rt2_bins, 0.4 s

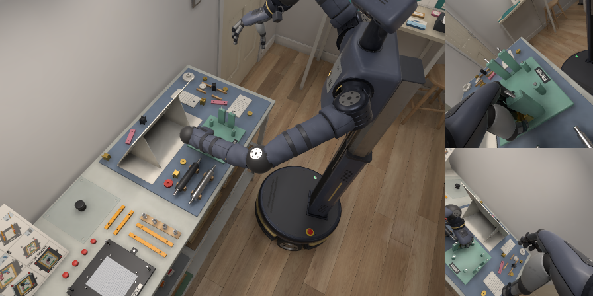R 450 19 501, 0 0 -100, 100 0 0, 86, tips 15 -4 124, 21 96 126, 4 98 125, -12 98 122, -28 98 105. L 557 201 61, -1 -2 -100, 24 97 -3, 18, tips 15 -27 124, 22 -59 126, 4 -60 126, -11 -62 123, -30 -69 111. Base. Camera 325 973 1194, 12 -56 -82, -97 -25 4

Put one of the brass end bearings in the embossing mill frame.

0 159 113 69 128 128 124 116 128 140 128 128 117 128 128 116 128 128 116 128 128 117 130 128 128 128 128 128 128 176 128 134 128 128 120 128 128 121 128 128 124 128 129 122 127 128 128 128
